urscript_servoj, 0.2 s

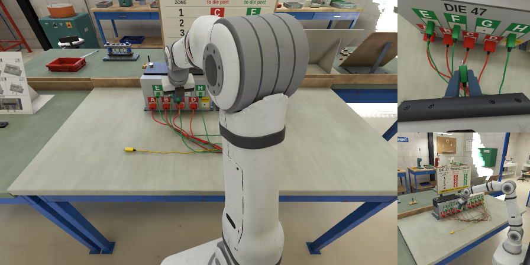R joints -2 13 100 -2 42 6, 635 16 150, 42 -1 -91, -5 -100 -1, 15. Torso joints 353. Base. Camera 3 125 550, 70 -22 -68, -30 -95 0
servoj([-0.0387, 0.2256, 1.7529, -0.0427, 0.7297, 0.1130])
rq_move(221)
set_torso([0.353])
set_base([0.000, 0.000, 0.0000])

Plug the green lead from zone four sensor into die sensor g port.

servoj([-0.0183, 0.2747, 1.6737, -0.1285, 0.7622, 0.2971])
rq_move(255)
